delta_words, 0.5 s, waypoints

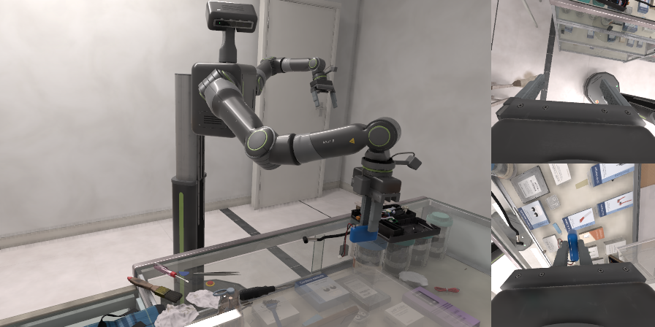R 294 329 724, 0 100 0, 27 0 -96, 19. L 390 147 1658, 21 88 -43, -83 -7 -55, 110. Camera 478, 1 26 96, 100 -4 0

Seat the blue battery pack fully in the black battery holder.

R right 0 close 7 L right 68 down 39 near 10 tipnear 9 cw 21 tipright 15
